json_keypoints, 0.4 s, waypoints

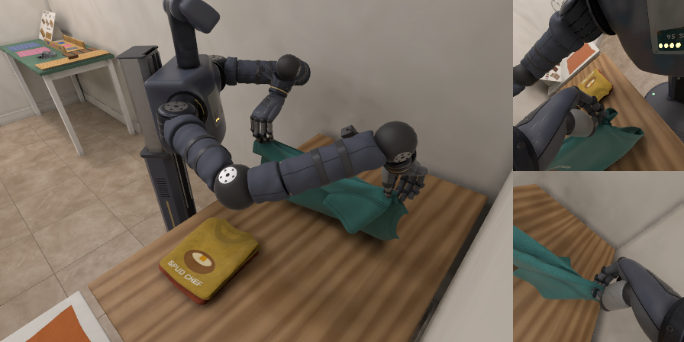R 623 -374 1020, 0 -1 -100, 61 79 -1, 0, tips 18 45 121, 23 60 126, 5 59 125, -12 54 122, -28 55 109. L 293 -116 1021, 1 0 -100, 62 79 1, 0, tips 14 -53 119, 25 -56 125, 4 -60 126, -13 -53 122, -28 -53 109. Base. Camera 394 -962 1509, -12 80 -59, 99 12 -5
{"right": {"points": [623.5, -372.5, 1139.6, 616.9, -381.6, 1019.7, 629.2, -365.8, 1019.5], "thumb": [18.2, 45.3, 121.0], "index": [23.1, 60.1, 125.5], "middle": [4.6, 58.7, 124.9], "ring": [-12.3, 53.6, 122.0], "little": [-27.7, 54.9, 109.3]}, "left": {"points": [292.6, -116.7, 1141.4, 299.6, -108.3, 1021.5, 287.3, -124.1, 1021.4], "thumb": [14.1, -52.6, 119.3], "index": [25.5, -55.9, 125.2], "middle": [3.8, -59.5, 126.1], "ring": [-12.9, -52.6, 121.6], "little": [-28.1, -53.4, 109.1]}, "base": [0.0, 0.0, 0.000]}

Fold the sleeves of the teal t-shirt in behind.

{"right": {"points": [617.3, -381.0, 1177.4, 610.5, -390.2, 1057.6, 622.8, -374.4, 1057.3], "thumb": [20.4, 74.5, 103.5], "index": [19.5, 36.9, 115.2], "middle": [4.5, 48.1, 120.2], "ring": [-12.2, 54.3, 121.9], "little": [-27.6, 55.2, 109.3]}, "left": {"points": [287.1, -124.6, 1177.9, 293.3, -116.8, 1057.9, 281.0, -132.6, 1057.9], "thumb": [19.8, -77.7, 102.9], "index": [19.4, -36.1, 115.1], "middle": [4.2, -46.7, 120.2], "ring": [-12.6, -52.0, 121.5], "little": [-27.9, -54.3, 109.1]}, "base": [0.0, 0.0, 0.001]}
